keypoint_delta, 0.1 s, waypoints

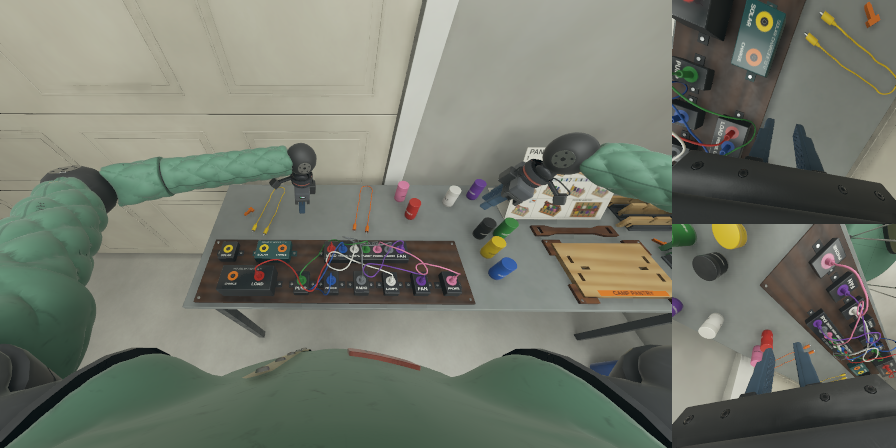R 446 514 449, -30 94 17, -51 0 -86, 27. L -124 634 530, -11 99 -2, -13 0 99, 27. Base. Head 0 54. Camera 815, 0 81 58, 100 0 0

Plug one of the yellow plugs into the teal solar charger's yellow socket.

R500500500 L467503522457493478481493485 B500500500 E495495
